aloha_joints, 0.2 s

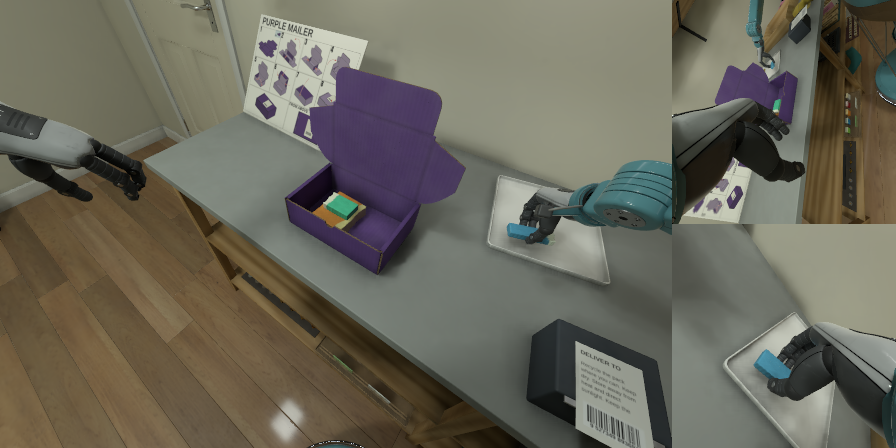R joints 99 74 -103 110 49 -57 67, 540 -397 845, 0 0 -100, 96 -27 0, 25, tips 15 27 124, 21 67 125, 4 68 125. L joints 61 67 -22 106 105 -90 -52, 476 329 1010, 23 3 -97, -14 99 0, 50, tips 15 -15 124, 21 -79 126, 4 -80 125. Torso joints 223. Base. Head 0 49. Camera 182 0 1274, 66 0 -75, 0 -100 0
[1.071, 1.163, -0.383, 1.845, 1.825, -1.566, -0.913, 0.52, 0.015, -0.015, 0.124, 0.021, -0.079, 0.126, 0.004, -0.080, 0.125, 1.733, 1.287, -1.795, 1.921, 0.857, -0.996, 1.173, 0.26, 0.015, 0.027, 0.124, 0.021, 0.067, 0.125, 0.004, 0.068, 0.125, 0.223, 0.000, 0.000, 0.000, 0.000, 0.849]

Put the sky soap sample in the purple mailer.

[1.071, 1.163, -0.383, 1.845, 1.825, -1.566, -0.914, 0.52, 0.015, -0.015, 0.124, 0.021, -0.079, 0.126, 0.004, -0.080, 0.125, 1.780, 1.322, -1.761, 1.998, 0.934, -1.015, 1.048, 0.11, 0.016, 0.038, 0.121, 0.021, 0.060, 0.123, 0.004, 0.063, 0.124, 0.223, 0.000, 0.000, 0.000, 0.000, 0.849]
